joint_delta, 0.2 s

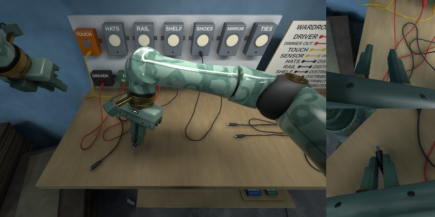R joints 91 5 -83 87 134 -108 -35, 397 76 102, -27 16 -95, 48 88 1, 10. L joints 138 66 -123 121 103 -80 78, 510 316 205, 52 0 -86, 0 -100 0, 27. Torso joints 310. Base. Head 0 45. Camera 158 0 468, 71 0 -71, 0 -100 0

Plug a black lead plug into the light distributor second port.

R545572479566471541639490 L500499500500500499501500
